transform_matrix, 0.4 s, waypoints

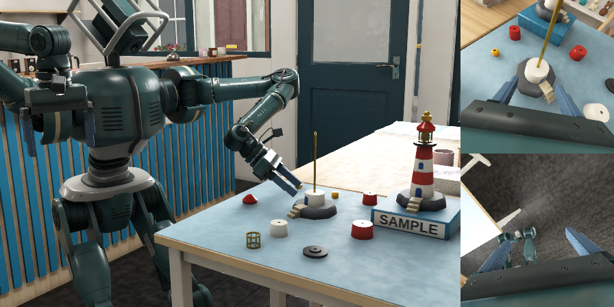R 411 -298 275, 0 0 -100, 0 -100 0, 110. L 461 306 71, 60 48 -64, 63 -78 0, 74. Base. Camera 1436 -620 497, -78 57 -24, 59 80 -3
right matrix: 1.000 0.000 0.000 0.411 0.000 -1.000 0.000 -0.298 0.000 0.000 -1.000 0.275; gripper: 0.110
left matrix: 0.499 0.627 0.598 0.461 0.405 -0.779 0.479 0.306 0.766 0.003 -0.642 0.071; gripper: 0.074
base: 0.000 0.000 0.000

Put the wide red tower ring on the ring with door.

right matrix: 1.000 0.000 0.001 0.411 0.000 -1.000 0.000 -0.298 0.001 0.000 -1.000 0.275
left matrix: 0.478 0.663 0.576 0.513 0.427 -0.749 0.507 0.243 0.768 0.004 -0.641 0.103
